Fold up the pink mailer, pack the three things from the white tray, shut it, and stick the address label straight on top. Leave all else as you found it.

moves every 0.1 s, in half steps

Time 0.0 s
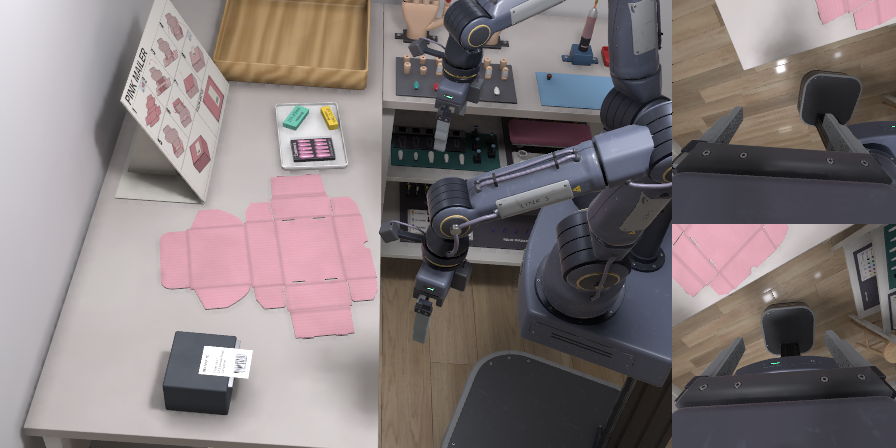C545 R570776593500600500540500592110e640694622 L555786490500600500540500591110e626694491

R503498500 L503498500
B502499504
B506496514
B512491529
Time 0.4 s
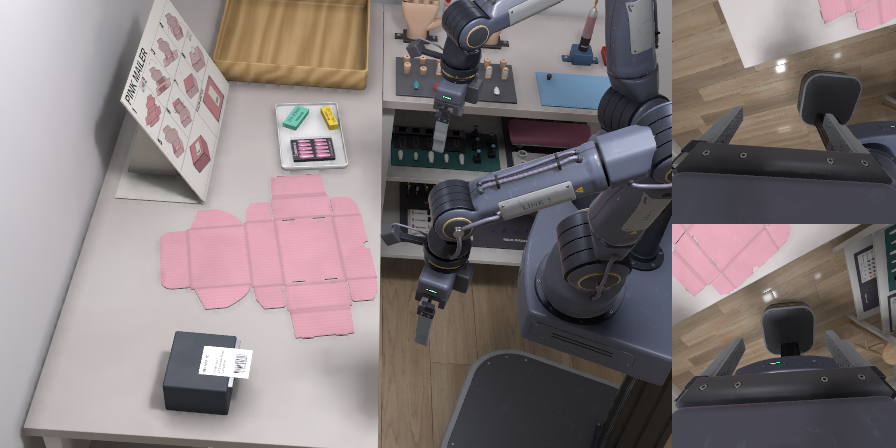C545 R569775592500600500538500593110e638694622 L556786488500600500538500592110e626694492

B518487543
R501500506 L501498506 B523484555
B527482566
B530480573
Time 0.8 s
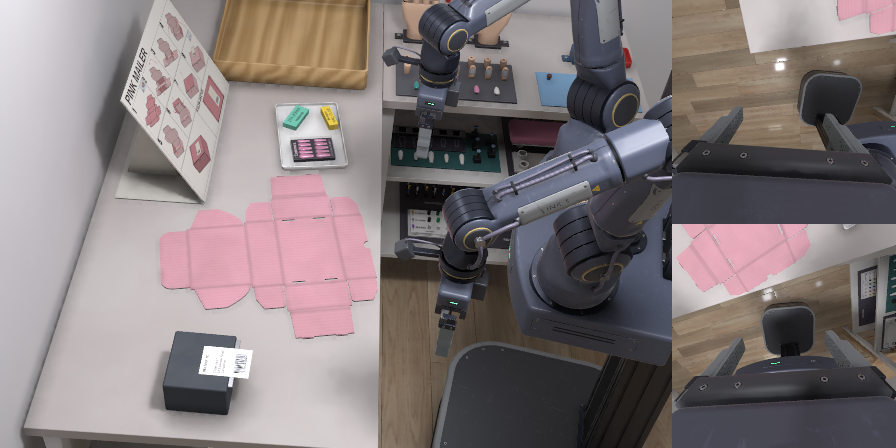C545 R558776587500600500522500597110e623694628 L562786483500600500522500597110e630694497

B532479577
B533479577
B532480575
B530481571
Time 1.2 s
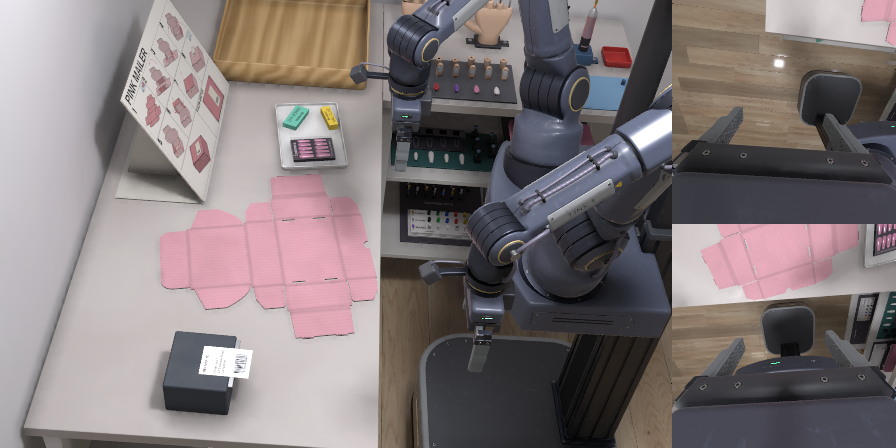C545 R546776579500600500503500600110e599694631 L570786478500600500503500600110e635694505

B526483564
B521485552
B515489538
B510493524
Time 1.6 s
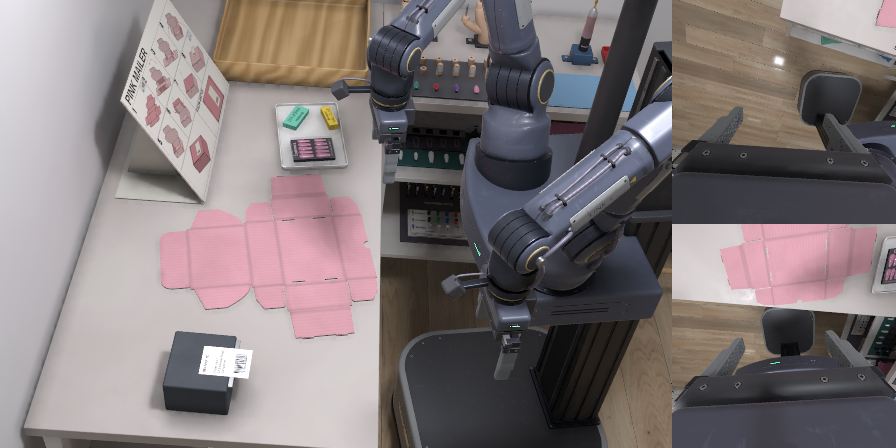C545 R537776570500600500487500599110e583694631 L578786474500600500487500599110e638694511

B504497511
hold
hold
hold
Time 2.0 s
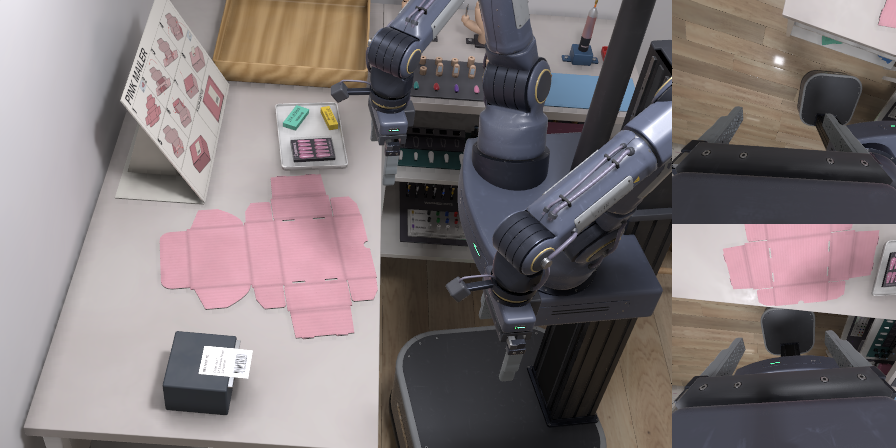C545 R537775569500600500486500599110e581694630 L579786474500600500486500599110e638694512

hold
L500500503
R503510503e500512500 L503510503e500512500
R503526503e500528500 L503526503e500528500
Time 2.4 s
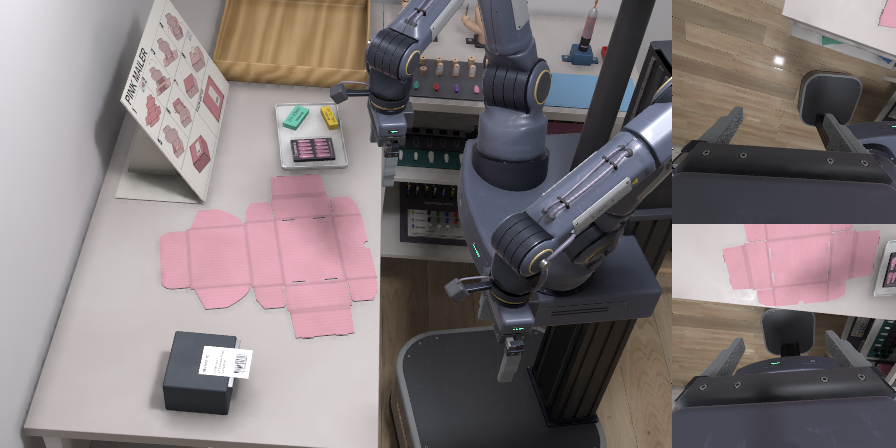C545 R537777569500600500486500599110e581695630 L578788474500600500486500599110e638695512

R503544503e500542500 L503542503e500542500
R502552501e498546499 L502552501e497546497
R502552501e498546499 L502550501e497544497
R502546501e498544499 L502546501e498544499
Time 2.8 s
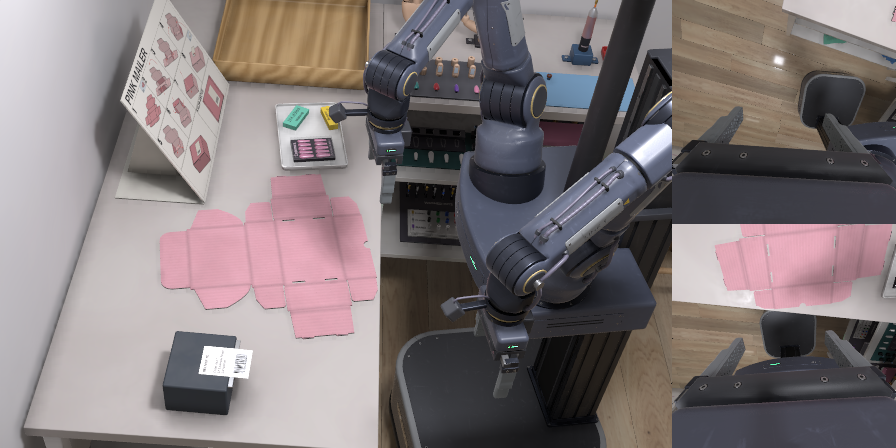C545 R537788569500600500486500599110e580704630 L578798474500600500486500599110e637704512

R502536501e502542501 L502536501e503544503
R502520501e503536503 L502522501e506538505
hold
R503498503
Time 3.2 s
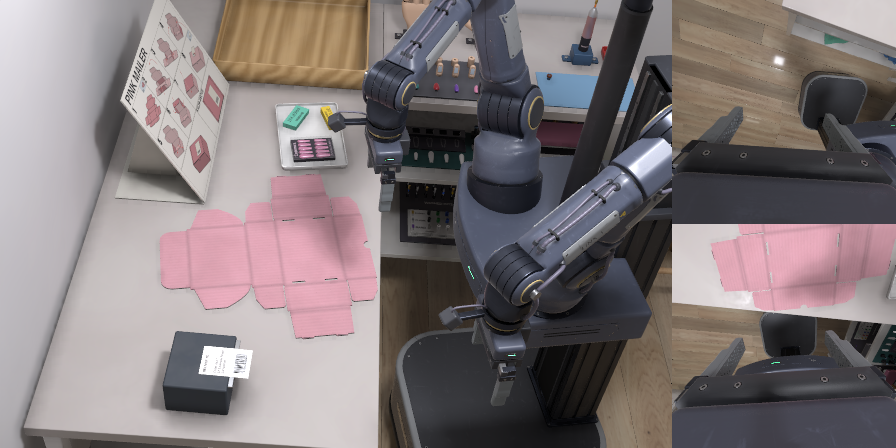C545 R537792569500600500486500599110e581711630 L578802474500600500486500599110e638711512

hold
hold
R501502506500500500460 L501500506500500500460
R493508518500500500460 L486504520500500500460
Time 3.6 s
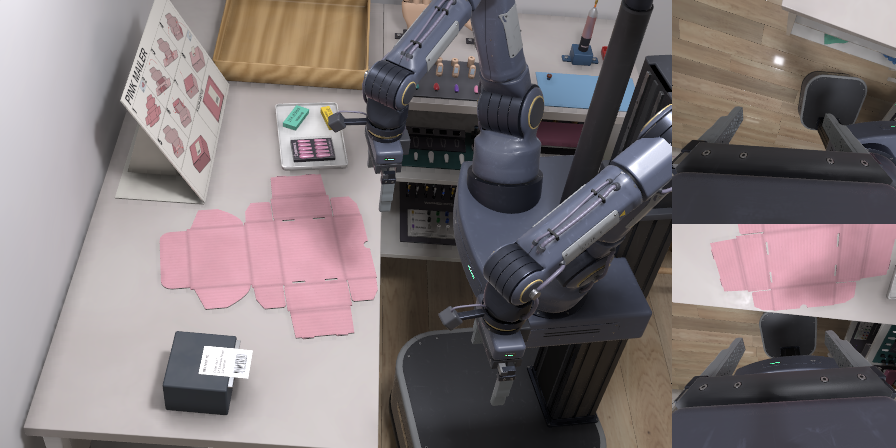C545 R537792570500600500486500599110e581711630 L578803474500600500486500599110e638710512

R482516534500500500460 L466508539500500500460
R468524554 L443514560
R460532568500500500460 L432518574500500500460
R458536577500500500460 L424520580500500500460
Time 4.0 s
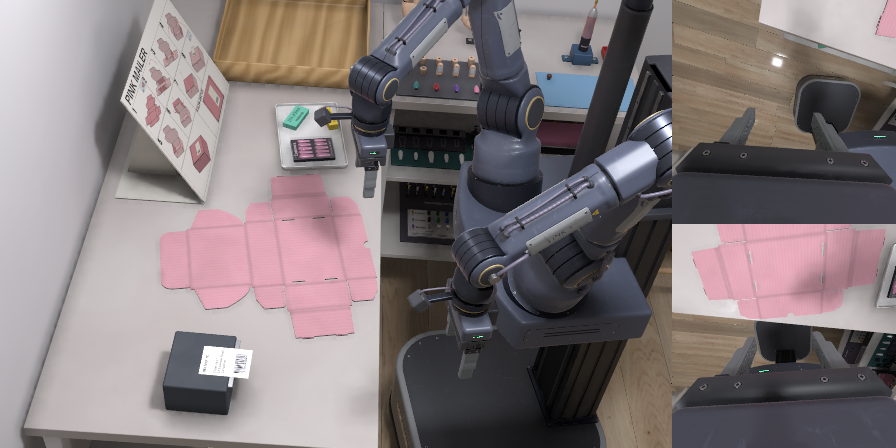C545 R530798581500600500486500599069e580711634 L566806486501600500486500599070e633711508

R457536578499500502460 L424520580499500502460
R457536578499500502460 L424520580500500503460
R456536575500500500460 L424520580502500501460
R456536575500500500468 L425520579502500501466
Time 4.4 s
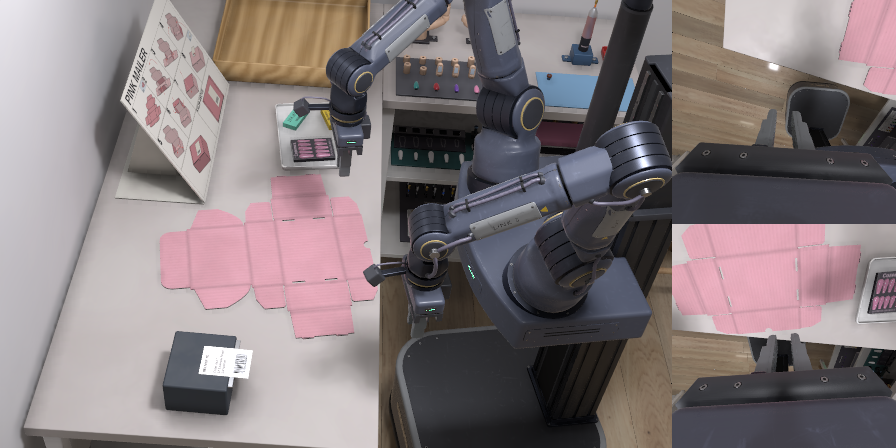C545 R520805596500600500486500599011e577712639 L550810502501600500486500599013e619712502

R456536575 L425520579
R457536578502500501500 L426520581
R456536575 L425520579
R456540575 L425522579500498500500
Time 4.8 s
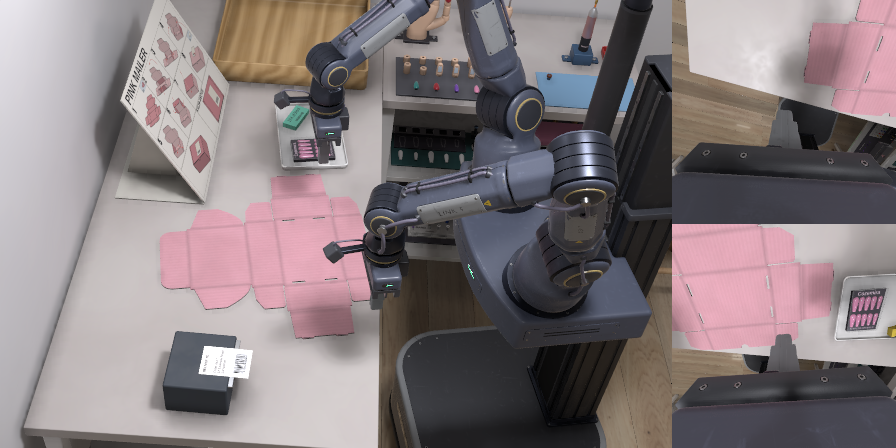C545 R512812610500600500486500599000e572715642 L536814516500600500486500599000e601716501

R459546572 L425524579
R460554565 L426532574
R462560556 L430544567
R473570540 L444566547
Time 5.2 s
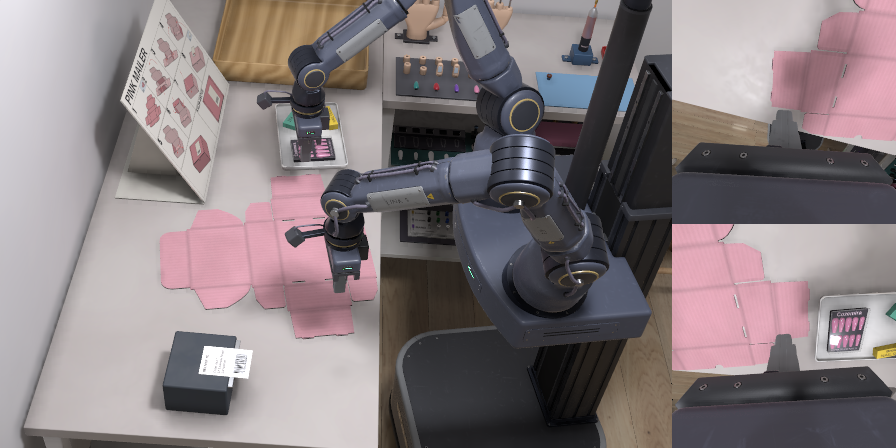C545 R502825625500600500486500599000e564719644 L518823533501600500485500599000e581722505

R482574522 L462580528
R489564507 L478576508
R493544502 L490554500
R500520500 L500528497
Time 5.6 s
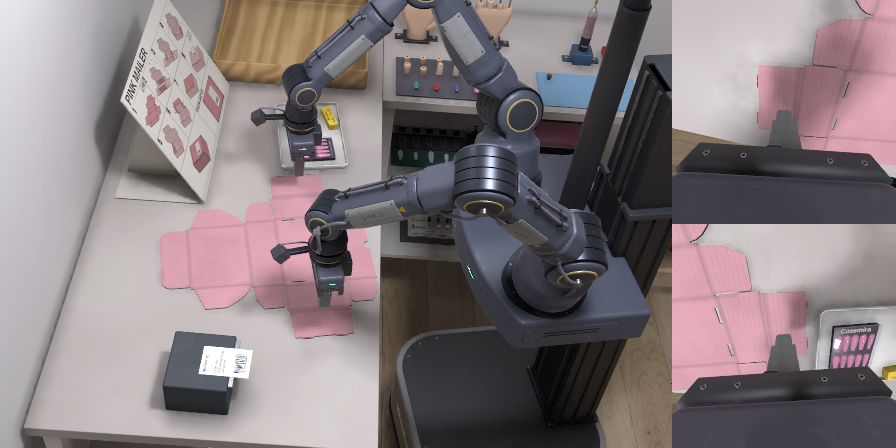C545 R500836626500600500486500599000e556725643 L514836535501600500485500599000e570729508

hold
hold
R500498500500498500500
hold
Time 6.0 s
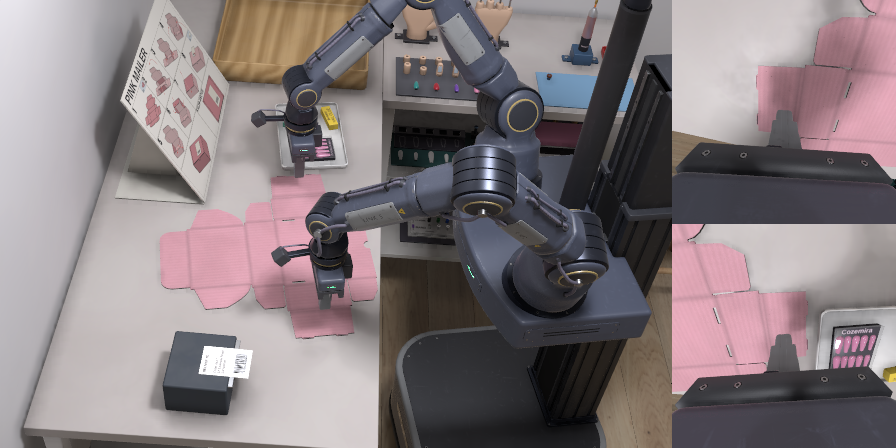C545 R500837626500600500485500599000e555725643 L514837535500600500485500599000e569730508

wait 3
R503498500
R504496498 L503496500
hold
R503498500 L503498500
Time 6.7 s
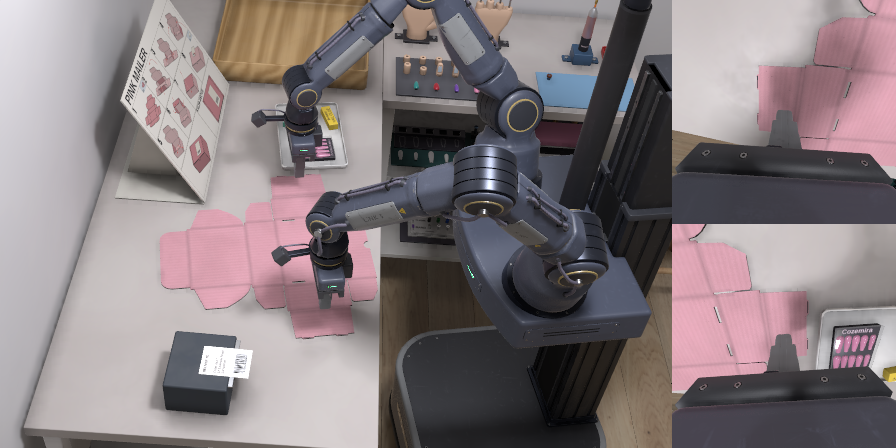C545 R500837626500600500485500599000e556725643 L514837535500600500485500599000e570729508

hold
hold
R500528500 L501528498
R498554499 L500554497
R500554500 L500554497
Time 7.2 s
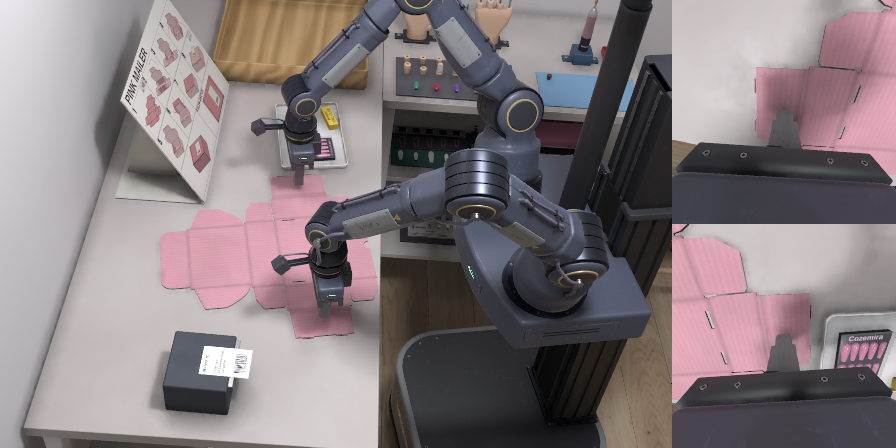C545 R500844626500600500485500599000e552728642 L514844534501600500485500599000e567732508

R501534496 L500534497
R500514487 L500514487
R497510472 L497508472
R494510451 L492508452
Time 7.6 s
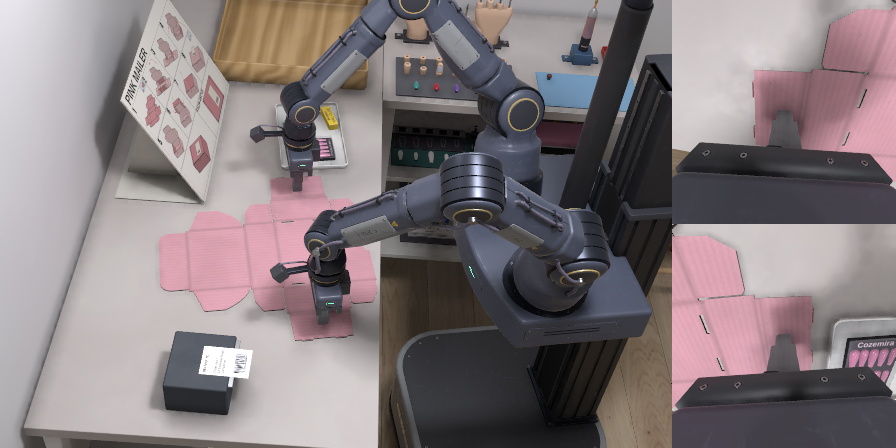C545 R499846625500600500485499599000e550730640 L513846533500600500485500599000e565734507

R491510438 L490508440
R491510441 L491508441
R495508452 L494506454
R498496470 L499496473
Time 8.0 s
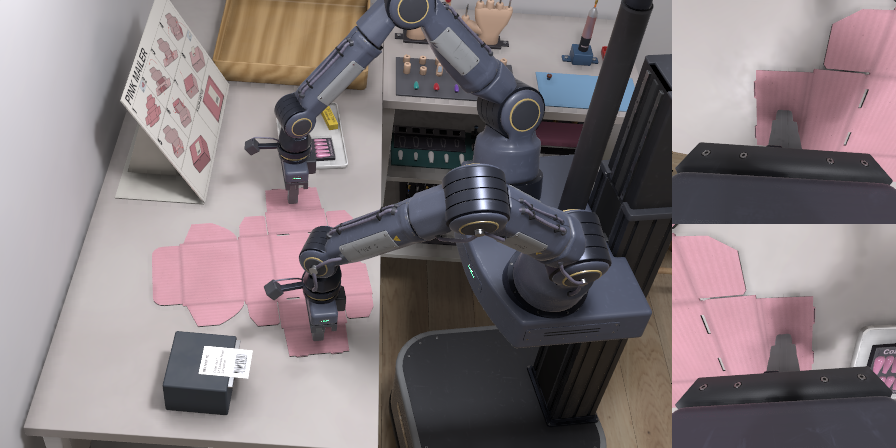C545 R497846614500600501485499599000e548731634 L511846522500600500485500599000e566735503

R500482490 L501482483
R500466526 L507464469e525486479
R497458554 L512456448
R493472572 L513470430
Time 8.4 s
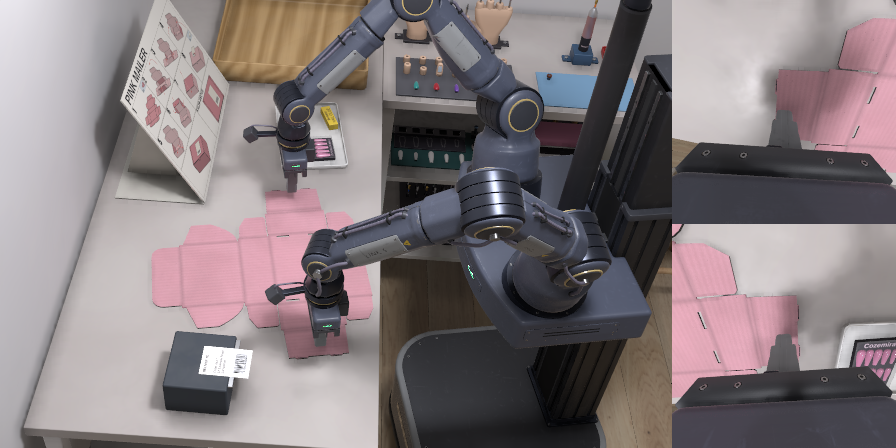C545 R496840620500600500485500599000e551729637 L513840514500600500485500599000e571733499

R492488566 L510490434
R495498545 L507500457
hold
L501498498
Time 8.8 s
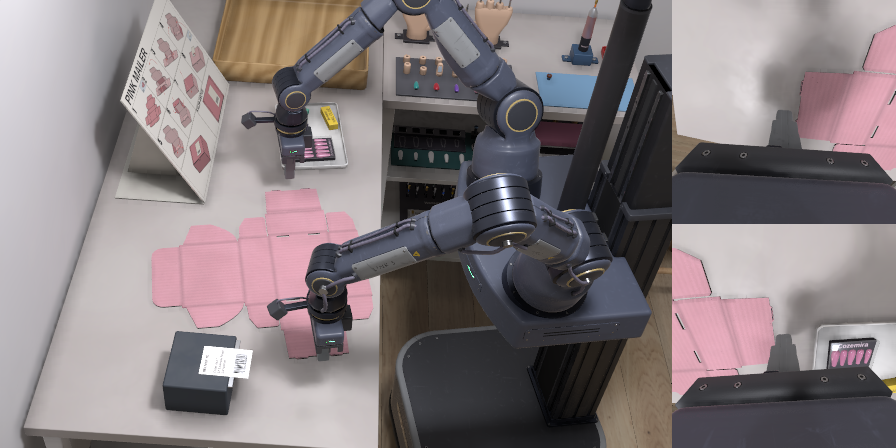C545 R495839628500600500485500599000e552728642 L513839507500600500485500599000e574732495

hold
R503502500 L502502501
R503520503 L501520508
R503538503 L500538516
R502544501 L500542513
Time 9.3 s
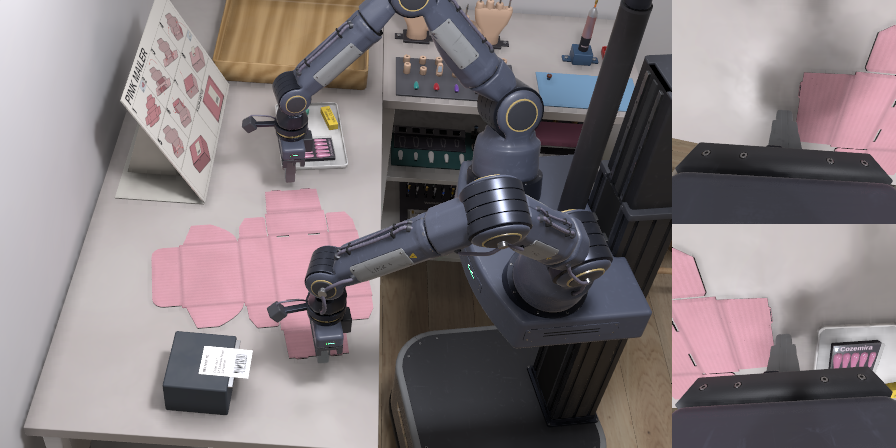C545 R495844628500600500485500599000e550730642 L513843508500600500485500599000e572734496

R503530497 L501530508
R505514491 L501514511
R505506484 L500504518
R506496479 L498494522
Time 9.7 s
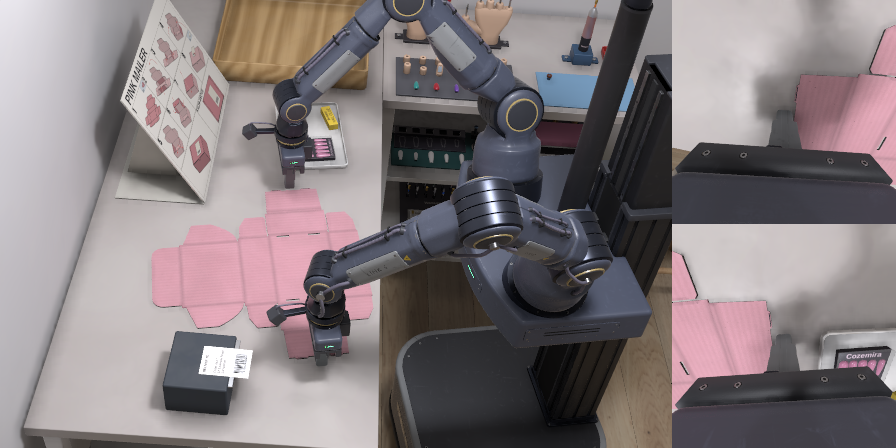C545 R495847628500600501485499599000e548731641 L513847509500600499485501599000e569735497

R506482479 L499480517
R504466483 L499464514
R505454478 L501456524
R505454468497500500500 L498456534
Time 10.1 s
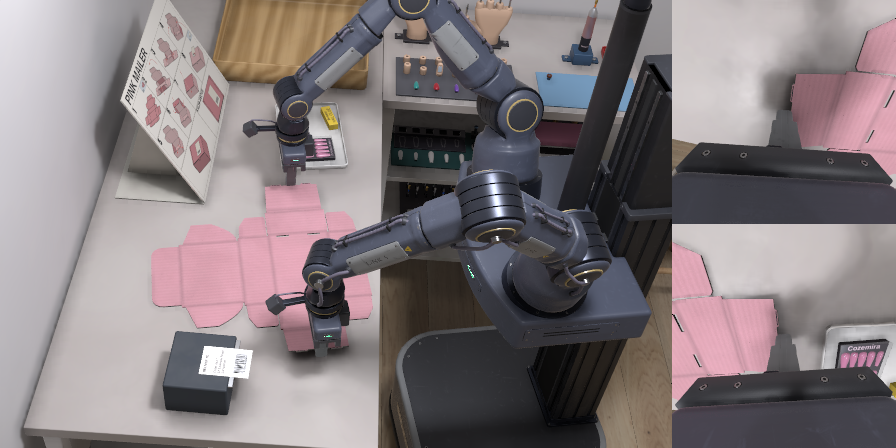C545 R496841625500600502485498599000e551729640 L513841512500600499485501599000e572733498

R506462464 L498462537
R506472461 L497472539
R504484470 L497484529
R503498497 L502498501
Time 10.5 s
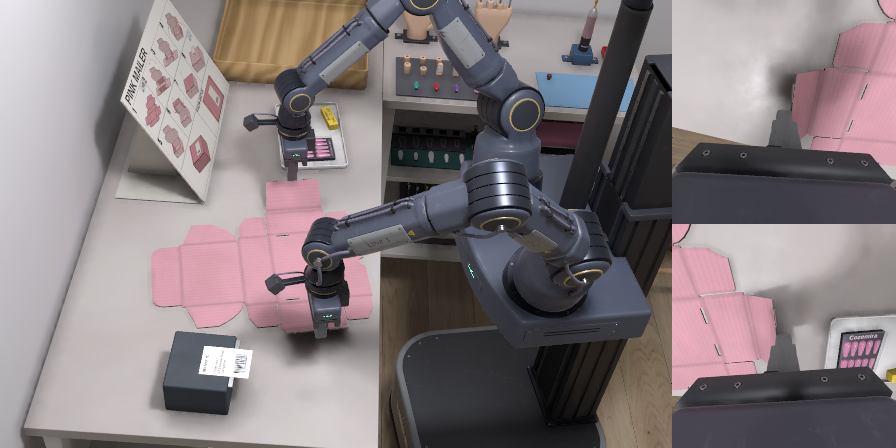C545 R496835621500600502486498599000e554726638 L512835516500600498485502599000e573730500

R492504522 L500504474
R467500527 L475500464
R439490512 L445490473
R422496478 L419496501
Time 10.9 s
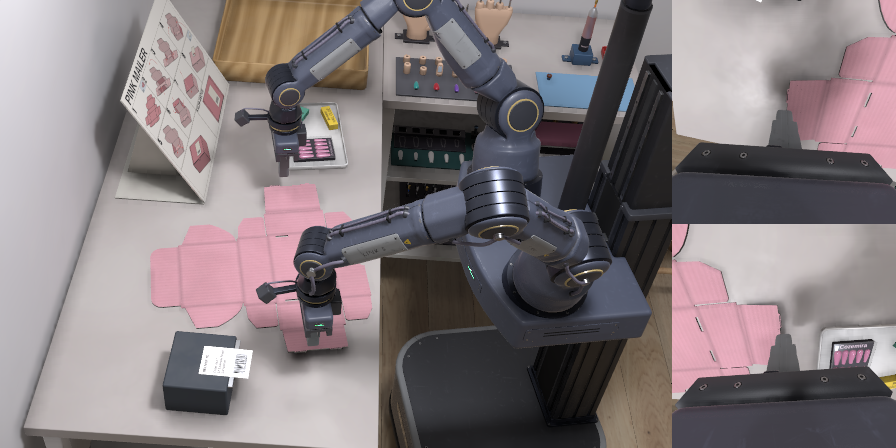C545 R492835624500600500485500599000e550729640 L509835511500600500485500599000e571733498

R421508445 L409508532
R438528424 L420528556e429558533
R461542424 L442542561e439556533
R486544445 L471544548
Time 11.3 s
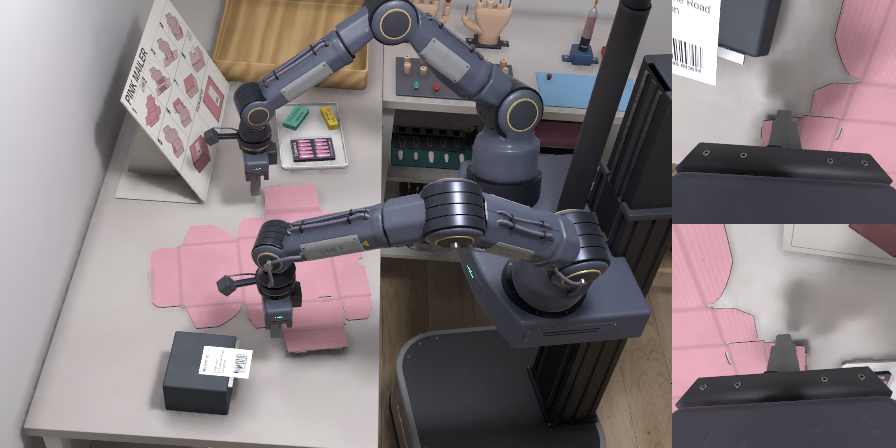C545 R477840611501600500485500599000e540740631 L491840519501600500485500599000e558744504

R499538463 L489538535
R504532483 L499532520
R504526493 L501526511
R503516490 L500516513
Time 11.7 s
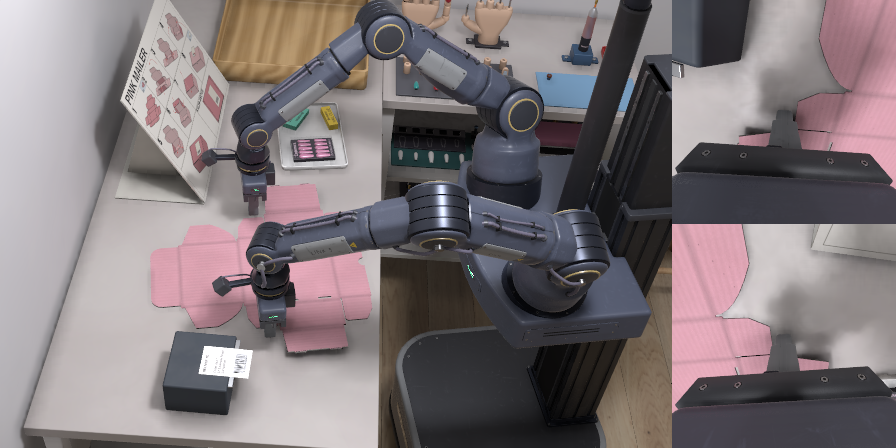C545 R477847605500600500485500599000e538744627 L489847525500600500485500599000e554748507

R504506483 L499504517
R504498480 L499496520
R505486481 L499484517
R504472485 L500472513
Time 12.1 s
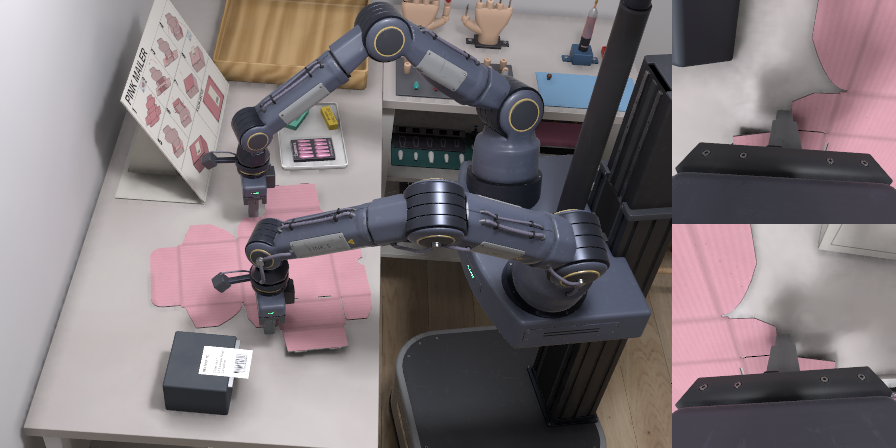C545 R477847604500600501485499599000e538744626 L488847527501600499485501599000e554748509

R505464481 L500464518
R506468479 L501468524
R506478479 L501476521
R504492495 L502492507
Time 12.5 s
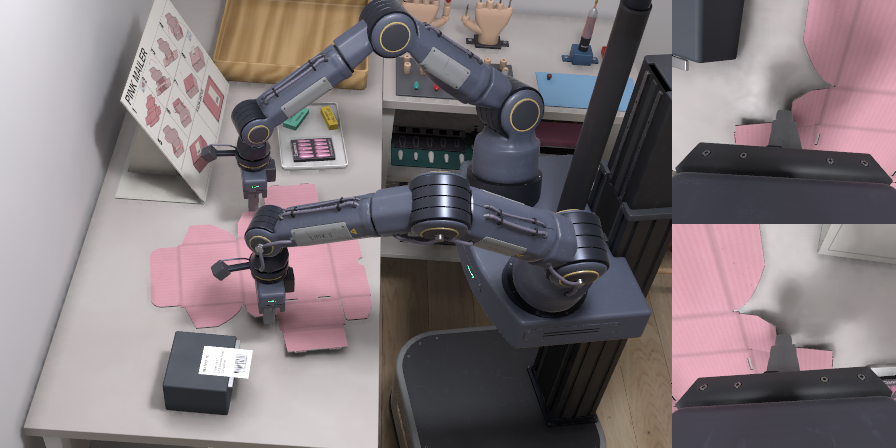C545 R477840602500600502486498599000e540741625 L488840528500600498485502599000e555745510

R501506511 L505506488
R501526521 L506526479
R501536521 L506536479
R502530507 L502530494
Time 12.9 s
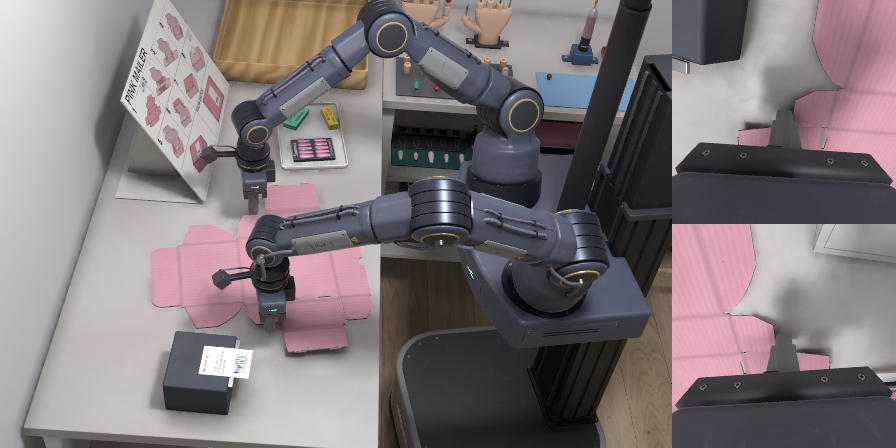C545 R477844605500600500485500599000e539743627 L489844525500600500485500599000e555746508

R504516493 L501516506502500501500
R503496484494500501500 L500496516506500502500
R503482484487500500500 L500482516512500502500
R504474483477500497500 L499474520522500502500
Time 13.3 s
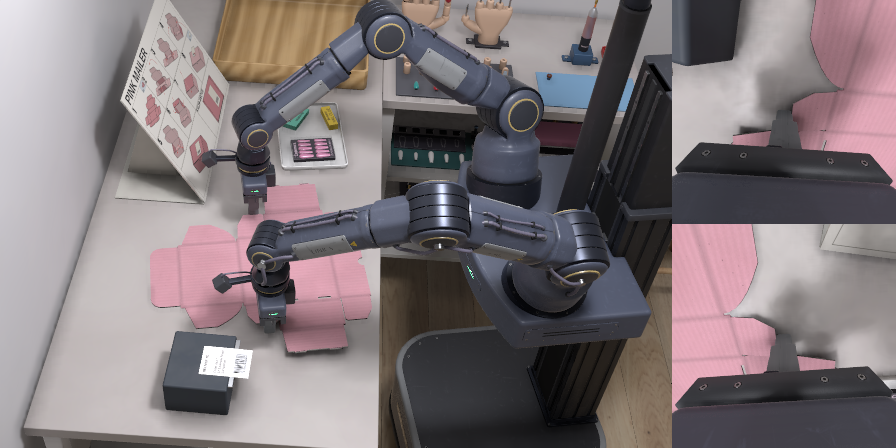C545 R477845603500600497485503599000e538743628 L488845527500600504485496599000e555747507

R506470474470500496500 L498470527530500504500
R508470465465500495500 L498470537535500505500
R508472455463500495500 L496472546536500506500
R512480445461500494500 L494480557539502506500
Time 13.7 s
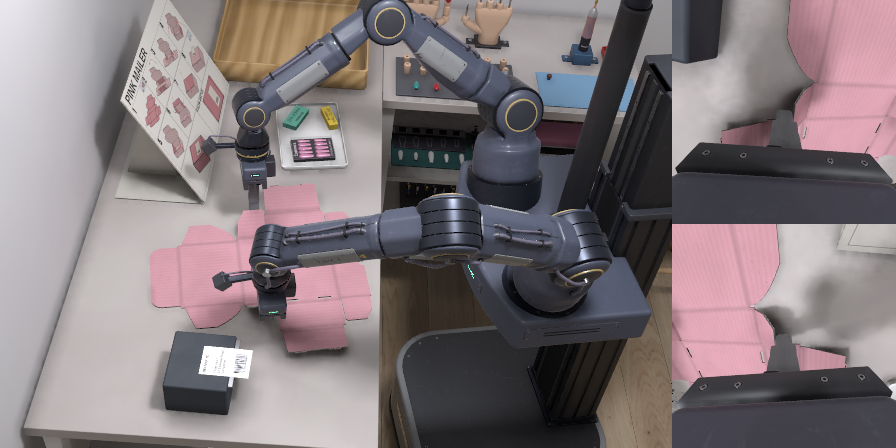C545 R478839597504597474486526596000e538742637 L488839533496597525486474596000e558747499

R509486445463500495500 L494488555537500505500
R509492445467500496500 L494494555535500505500
R509504445473500496500 L494504555527500504500
R509516448484500497500 L495516553516500503500
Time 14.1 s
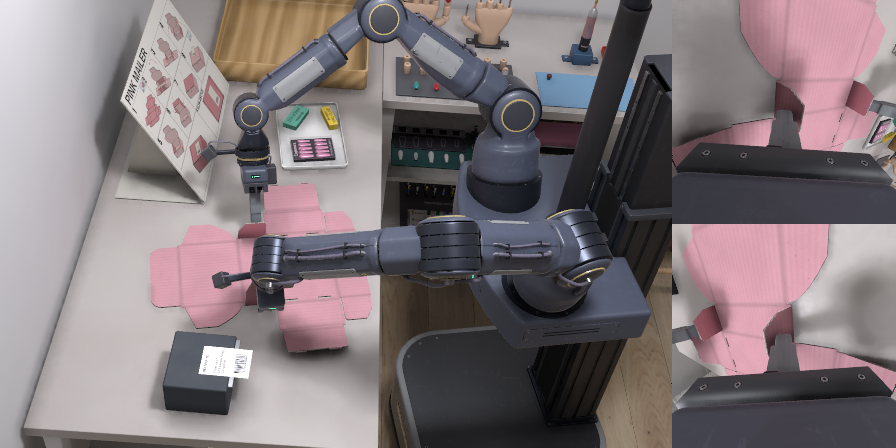C545 R479838586507588453487547587000e536746642 L486838544493588547487452587000e558753494

R510524454493500499500 L496524549
R508530462 L498528540
R506530474 L498530527e482526509
R504520485 L499520514
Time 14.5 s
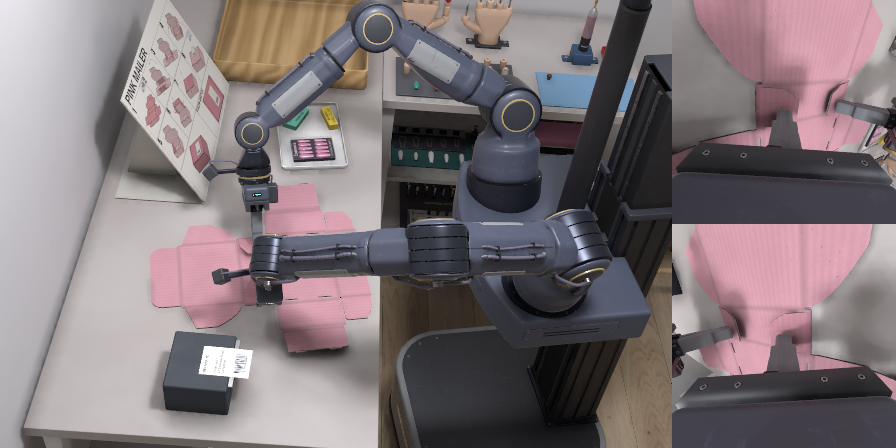C545 R480844578508587450487550586000e534750639 L485844552493587549487450586000e554757497

hold
hold
R500492510504500501500 L500492490496500499500
R497478529510500500500 L504476473490500500500
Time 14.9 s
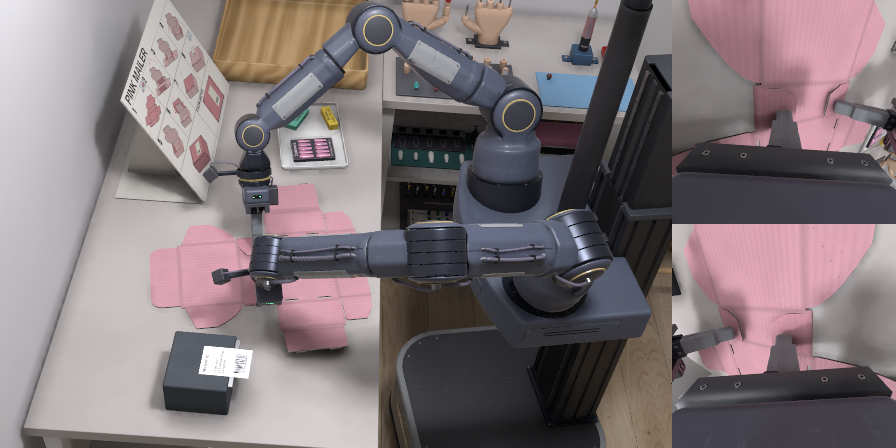C545 R480844578507587451487550586000e534750639 L485844552493587549487450586000e554757497

R493462559516500503500 L508460442484500500500
R496454577520500504500 L518454424481500498500
R515464589523500503500 L540466419477500497500
R539482591524500502500 L566482425475500495500
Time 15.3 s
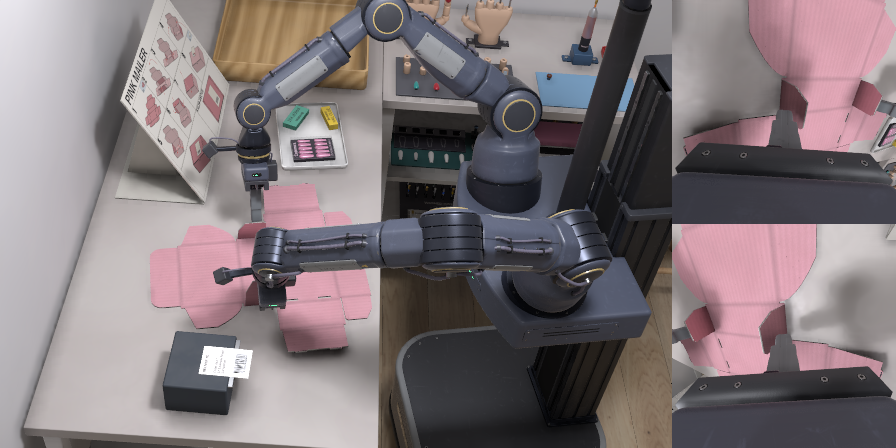C545 R480836592505593463486537592000e539742641 L488836538495593537487463592000e560748496

R569494580526500503500 L590494447474500497500
R590498561526500503500 L602498470474500497500
R601498544525498505500 L608498488474500497500
R605502542526498503500 L611500490475498495500
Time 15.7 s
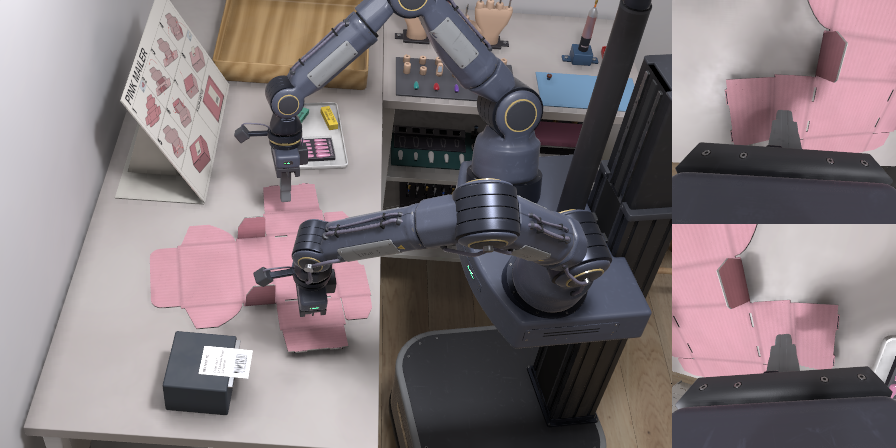C545 R496836606502598480485520597000e551729642 L508836531497598520486480597000e571734497

R603508538526500503500 L609508493475500495500
R597518533524500502500 L602518495475500495500e532464524
R578526522519500502500 L580526501480500496500e512480523
R552532512514500501500 L554532503487500497500
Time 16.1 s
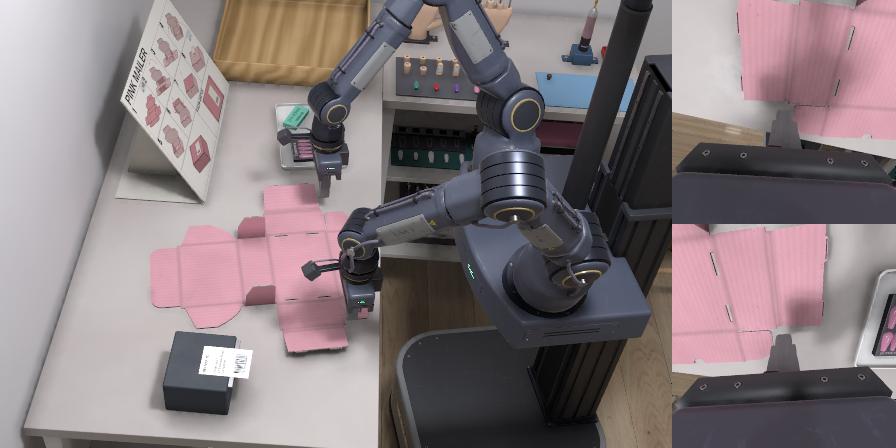C545 R515839613500600496485504599000e560721639 L528839530499600503485497599000e578725502

R527532502 L525532507493500499500
R511530496 L509530508
R504528495 L502526507498500499500
R502524494 L501524506
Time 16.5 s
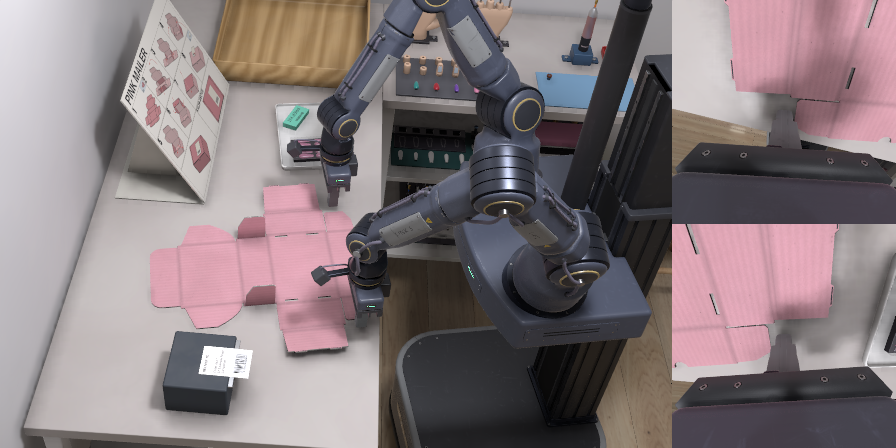C545 R519846613500600500485500599000e558723635 L532846531500600500485500599000e575727505

R502514488 L498514512
R502506481 L498504519
R505498478500500500500 L498496522
R504486480 L499484517
